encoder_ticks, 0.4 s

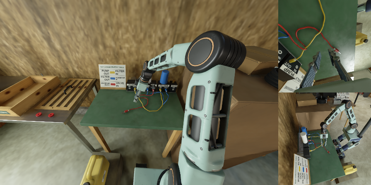R joints 11 32 31 97 2 49 -73, 531 192 104, 2 31 -95, -100 5 0, 32. Torso joints 250. Base. Head 3 41. Camera 5 139 615, 76 4 -65, 6 -100 0
2177,2411,2405,3148,2067,2611,1221,32,250,0,0,2048,2084,2509

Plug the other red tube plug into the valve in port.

2149,2470,2477,3125,2004,2678,1027,32,250,0,0,2048,2083,2510
